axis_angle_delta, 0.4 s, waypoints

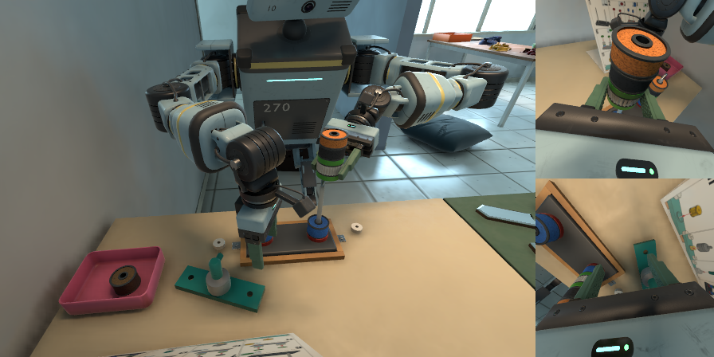R 645 -115 113, 1 4 -100, 93 -36 0, 76. L 541 27 224, 68 -61 -40, -67 -74 1, 52. Base. Camera 996 -117 511, -83 3 -56, 5 100 -2

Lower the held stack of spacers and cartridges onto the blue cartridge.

right position: 3.1 -6.0 -5.0; rotation: -0.92 0.25 0.29 3.0
left position: -0.1 -0.7 -0.3; rotation: 0.23 -0.21 -0.95 0.7; gripper: 4.9
